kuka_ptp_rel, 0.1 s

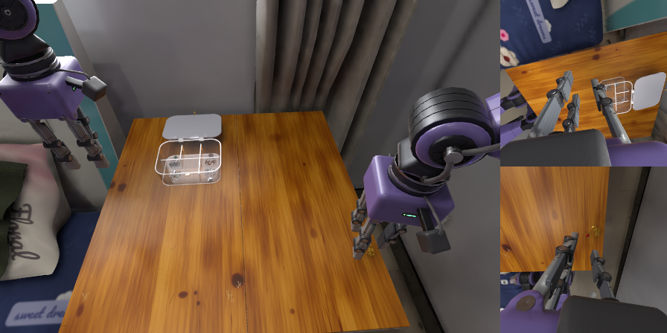R joints 125 95 -100 135 -96 69 -98, 463 -229 671, -1 0 -100, -23 -97 0, 32. L joints 137 89 -101 104 101 -76 133, 622 283 752, 1 0 -100, 100 2 1, 32. Torso joints 191. Camera 249 -4 1108, 67 -3 -74, -5 -100 0

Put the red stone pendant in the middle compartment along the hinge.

R: PTP_REL {A1 -2.08, A2 -0.88, A3 -0.61, A4 -0.73, A5 -2.20, A6 -1.51, A7 1.15}
L: PTP_REL {A1 0.01, A2 0.16, A3 0.05, A4 0.10, A5 -0.01, A6 -0.06, A7 -0.05}
